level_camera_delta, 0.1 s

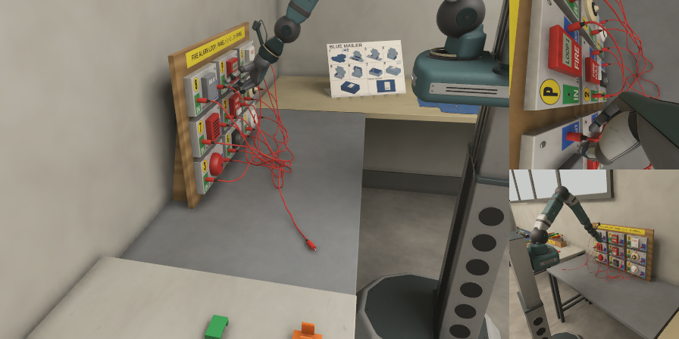R -87 310 1204, -91 33 -26, 17 85 50, 10, tips 15 29 124, 15 65 125, 7 43 74. Base. Camera 1442, -2 45 89, 100 4 0

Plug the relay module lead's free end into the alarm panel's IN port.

R529493499500501500499t500500500i500501500m500500499 B500500500
